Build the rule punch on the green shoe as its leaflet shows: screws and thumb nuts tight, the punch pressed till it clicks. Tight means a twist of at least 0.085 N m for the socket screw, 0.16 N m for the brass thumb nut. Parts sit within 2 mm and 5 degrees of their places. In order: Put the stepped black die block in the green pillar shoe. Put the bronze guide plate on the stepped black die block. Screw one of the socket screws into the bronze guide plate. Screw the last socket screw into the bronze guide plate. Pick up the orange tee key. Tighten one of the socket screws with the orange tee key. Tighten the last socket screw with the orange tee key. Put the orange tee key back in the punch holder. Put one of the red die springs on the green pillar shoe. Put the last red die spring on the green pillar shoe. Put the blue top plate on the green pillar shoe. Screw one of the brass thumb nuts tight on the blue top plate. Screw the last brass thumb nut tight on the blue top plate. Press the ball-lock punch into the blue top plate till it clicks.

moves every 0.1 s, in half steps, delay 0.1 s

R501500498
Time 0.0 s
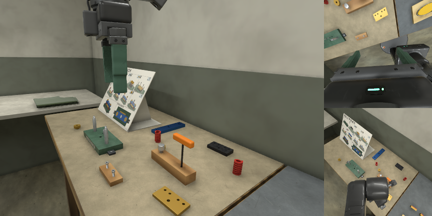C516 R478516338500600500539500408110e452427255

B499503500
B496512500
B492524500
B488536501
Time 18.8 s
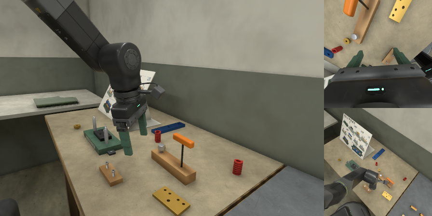C516 R486562368512599509465513407090e429433330

R575522407492548514500
R572528412493542512500
R564540423493534510500
R552548437494526506500
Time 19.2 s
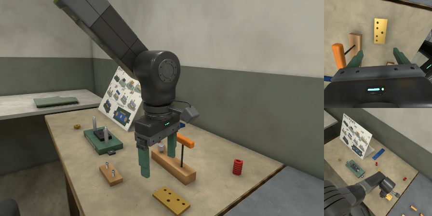C516 R502568350502600503435504424090e443437328

R530546462495518504500
R511538483
R502522496498504499500
hold
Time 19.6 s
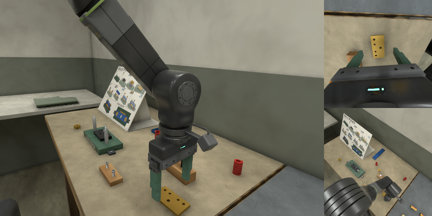C516 R508577343499600501428500431090e455443330

hold
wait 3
R496500498
hold
hold
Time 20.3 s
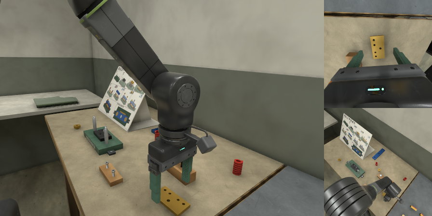C516 R508577343500600500427500432090e455443330

R497498501
hold
R498502499500500500478
R498518499
R498534499
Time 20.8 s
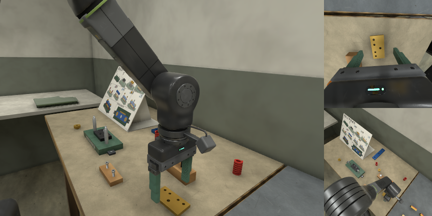C516 R508578343500600500427500432090e455443330

R497536501
R497530501
R498518499
hold
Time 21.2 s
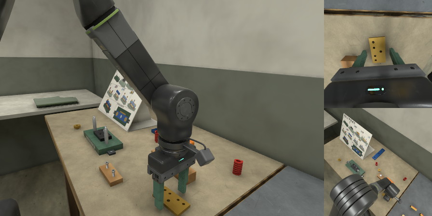C516 R507585344500600500427500432068e460447333

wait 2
R498498499500500500460
R498498499500500500460
R498498499500500500460
hold
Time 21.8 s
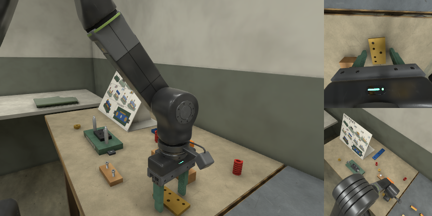C516 R508586344500600500427500432068e461448334

hold
R498498499500500500460
R498498499500500500490
R498498499500500500490
R497486501500500500490
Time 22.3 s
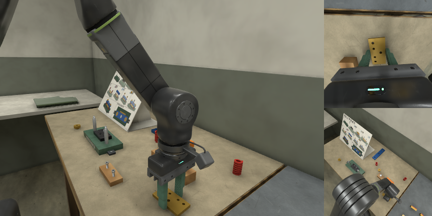C516 R507586344500600500427500432044e461448334

R496466503
R486446517
R468434538
R450438559500502500500
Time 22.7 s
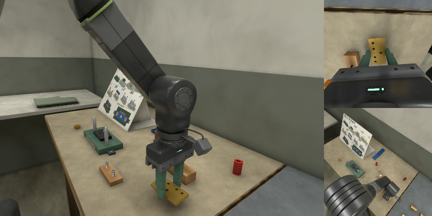C516 R505578346500600500427500432044e456444332

R437452575500504500500
R431464586
R427468590500502500500
R425468589500504500500
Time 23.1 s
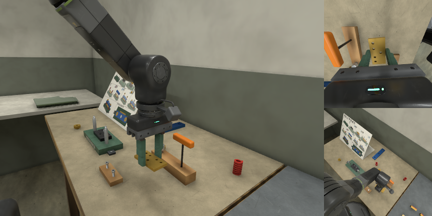C516 R492568363500600499426500433044e442438334

R426468587502504501500
R428470588502504501500
R425470589502504501500
R425470589502504501500
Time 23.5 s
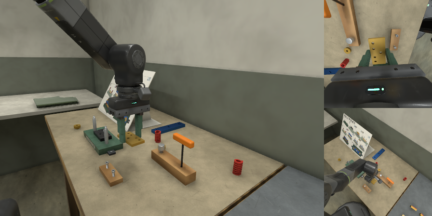C516 R474561384500600499423500436044e428436338

R425470589502504501500
R426472587502504501500
R426472587500504500500
R427472590
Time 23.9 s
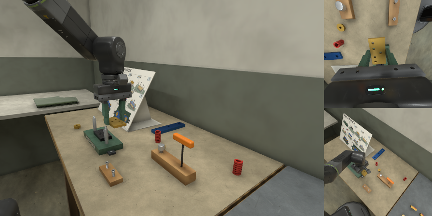C516 R457555403500600499422500438044e420436343

R427474590502502501500
R437496580502504501500
R454536559
R473568538502502501500
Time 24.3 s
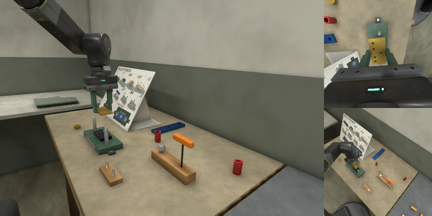C516 R445554418500600499420500440044e416439349

R489582517502502501500
R496574503
R499556497
R499530497
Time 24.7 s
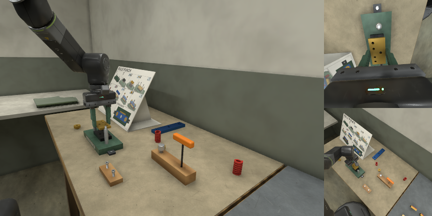C516 R442570422500600500420500440044e416445361

R499510497
hold
R501498498
hold
hold
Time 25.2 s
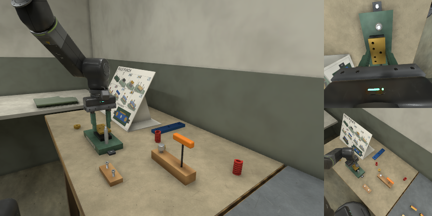C516 R442573422500600500420500440044e416447363

hold
R500496496
hold
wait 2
R499506497
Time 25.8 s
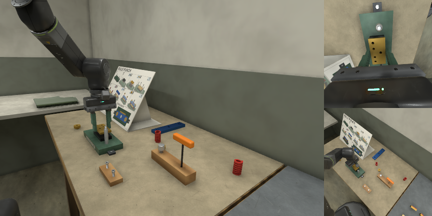C516 R442573421500600500420500440044e416447363

R499512497
R501516498
R501512498
R499506497
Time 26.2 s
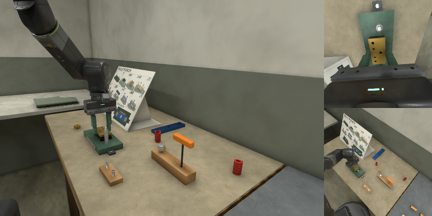C516 R442576421500600500420500440044e416448365

hold
hold
R499500497500502500514
R499500497500502500510
R499500497500500500500
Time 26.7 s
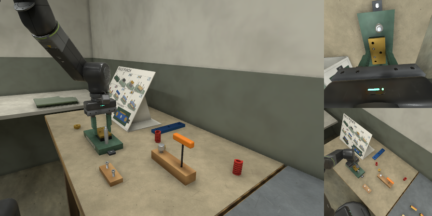C516 R442577421500600500419500441048e417449365

hold
R501496498
R499478497500494500500
R500456491500486500500
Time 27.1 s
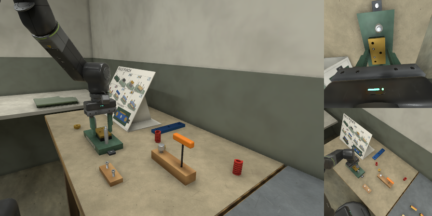C516 R442577421500600500420500441054e417449365

R500444466500462500500
R499444438500438500500
R500458416500418500500
R501476405500406500500
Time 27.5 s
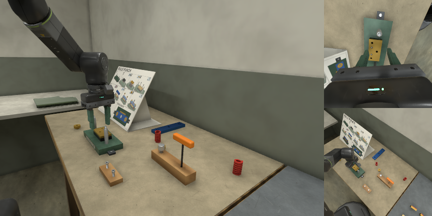C516 R442565413500600500445500417054e415440351

R509488407500400500500
R516492411500400500500
R528492415500400500500
R537492418498400499500
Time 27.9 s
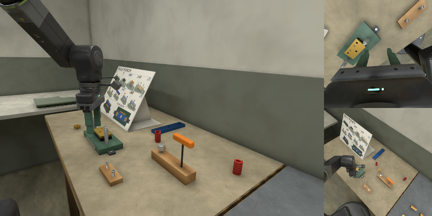C516 R445563393500600501515501401054e416434338

R552494421498400499500
R558500422498402499500
R555518432498414499500
R545536447498432499500
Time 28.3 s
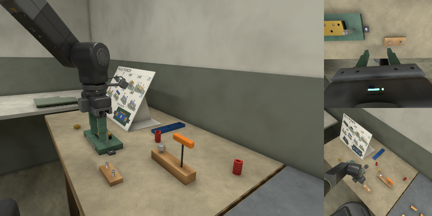C516 R455562379500600500571500430054e419432332

R528542470498456499500
R509536487500478500500
R502520496500492500500
hold
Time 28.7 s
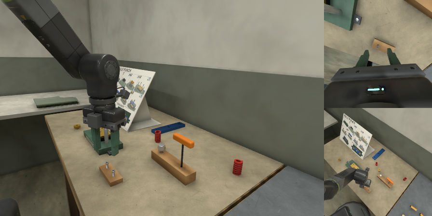C516 R461570371499600500591501459054e424434336

hold
hold
R498518499501500498476
R500536500
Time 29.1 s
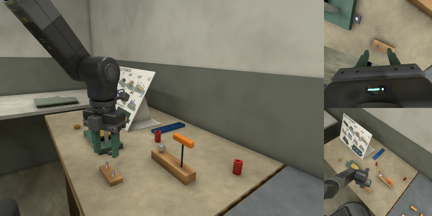C516 R461572371500600500592500460054e425435338

R500540500
R500530500
R498516499
hold
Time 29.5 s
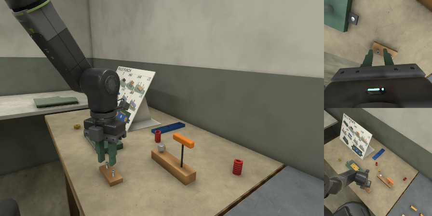C516 R461579372500600500592500460030e428438343

R499500497
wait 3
R500498500500500500470
hold
hold
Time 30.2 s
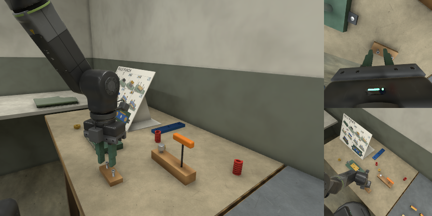C516 R461579372500600500592500460030e428438344

R499500497
hold
hold
R499488497
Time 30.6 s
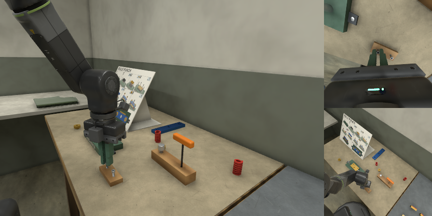C516 R461579372500600500592500460009e428438344

R498468499500496500500
R499450511500484500500
R500440530500466500500
R499446552500444500500
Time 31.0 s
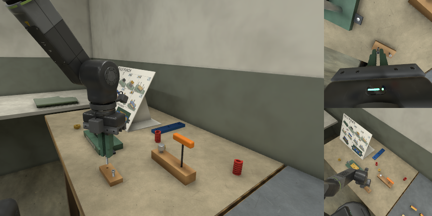C516 R461571373500600500595500468009e426436339

R498458576500424500500
R496470591499410502500
R493478594500404500500
R487484588500400500500
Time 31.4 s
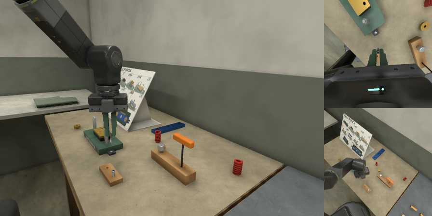C516 R460563393500600499594500535009e422436342

R480484584502400501500
R472484582502400501500
R463484578502400501500
R453486579502400501500
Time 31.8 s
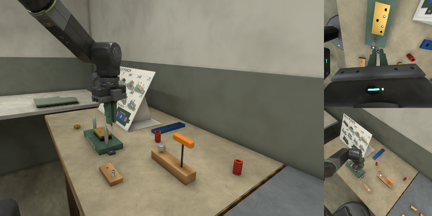C516 R454559411500600499545501589009e420440350

R444488579500402500500
R444502574500412500500
R451524562502426501500
R466538543502448501500
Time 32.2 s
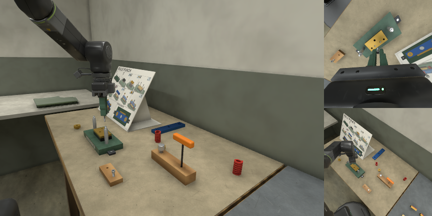C516 R443559425500600499487501599009e416443357

R483538518502472501500
R496526503502490501500
R502512496
hold
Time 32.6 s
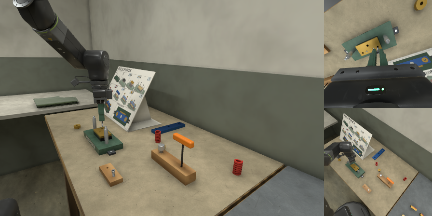C516 R440567430500600500469500595009e415448364

R499498497
hold
hold
R499502497
R498508499
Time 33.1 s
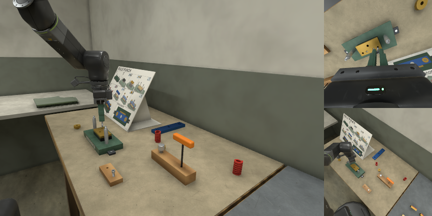C516 R440567429500600500469500595009e415448364

R498510499
R499508497
hold
hold
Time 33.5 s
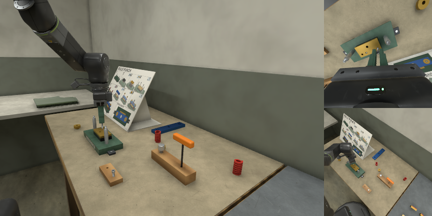C516 R440569429500600500469500595009e415448365

hold
R499508497
R499518497503500499500
R498524499
R499520497501508498500
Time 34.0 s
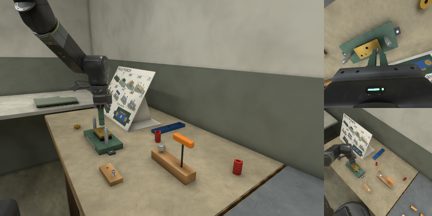C516 R440572429500600501469499595009e415449366

R501512498501546498500
R500502500501586498500
R501500498500608500500
R501500498500612500500
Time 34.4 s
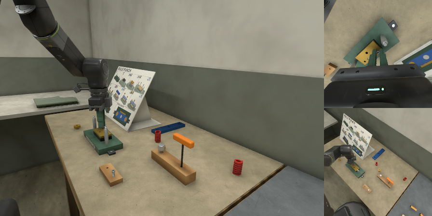C516 R440573429501600500511499599009e415450367

R501500498500612500500
R501500498500612500500
R501500498500612500500
R501500498500612500500
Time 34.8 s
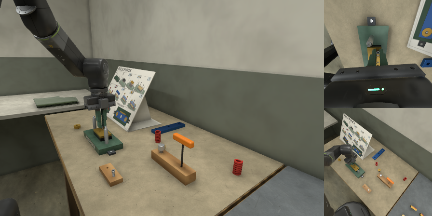C516 R440573430501600499581499558009e415450367

R501500498500612500500
R501500498500612500500
R499500497500610500500
R499500497500610500500
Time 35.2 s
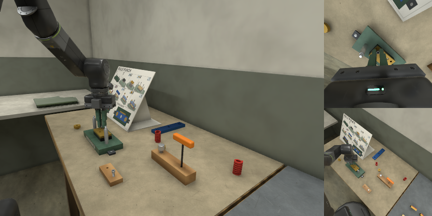C516 R440574430500600499595499469009e415451368

R499500497500612500500
R499500497500612500500
R499500497500612500500
R499500497500612500500
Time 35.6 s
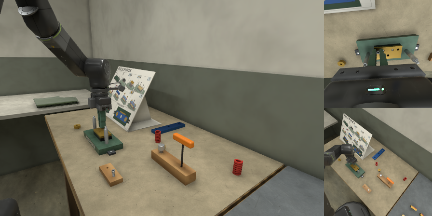C516 R440574429499600499551499414009e415451368

R499500497500612500500
R499500497500612500500
R499500497500612500500
R499500497500610500500
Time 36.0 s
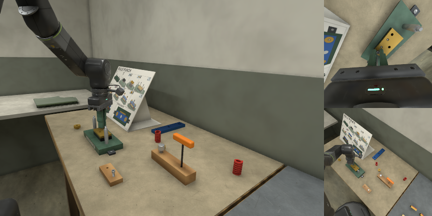C516 R440574429499600499470499405009e415451368

R499500497500610500500
R499500497500612500500
R499500497500612500500
R498500499500604500500
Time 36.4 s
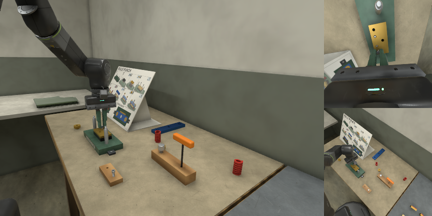C516 R440574429499600500410499457009e415450367

R498500499500566500500
R498500499500524500500
hold
hold
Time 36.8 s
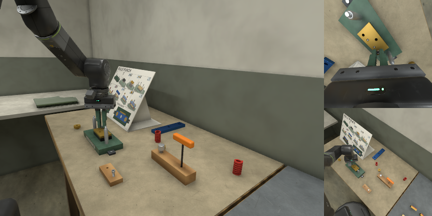C516 R440574429499600501400499496009e415450367

R501500498500498500515
R501500498500498500509
hold
hold
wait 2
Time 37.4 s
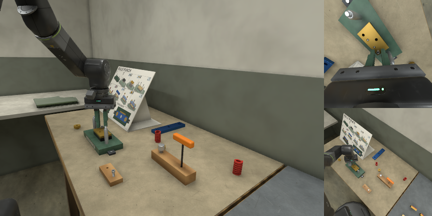C516 R440574429499600501400499496018e415450367

R498498499500492500500
R498498499500450500500
R499498497500406500500
R501498498500384500500
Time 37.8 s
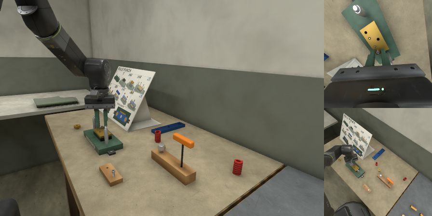C516 R440574429499600500404499471018e415450367

R501498498500380500500
R499498497501380498500
R499498497501380498500
R499498497500380500500
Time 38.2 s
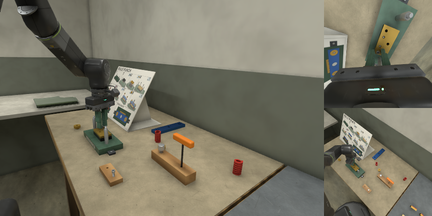C516 R440574429500600500462500407018e415451368

R500500500500378500500
R500500500500378500500
R499498497500380500500
R499498497500380500500
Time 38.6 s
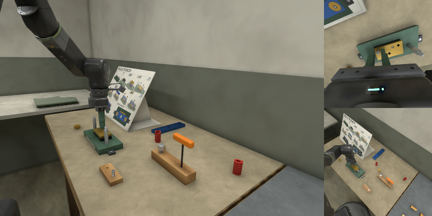C516 R440574430500600500549500413018e415451368

R499498497500380500500
R499498497500380500500
R499498497500380500500
R499498497500380500500
